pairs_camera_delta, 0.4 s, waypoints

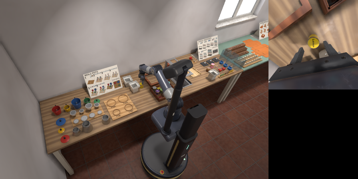R 94 -101 2063, -1 69 72, 21 71 -68, 72. Base. Camera 1510, 1 -70 -72

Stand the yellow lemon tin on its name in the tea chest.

position x=-3 y=+32 z=+34 rotation rx=+0.1 ry=+0.0 rz=+0.1 | base forward=+0 left=+0 turn_left=+0.0
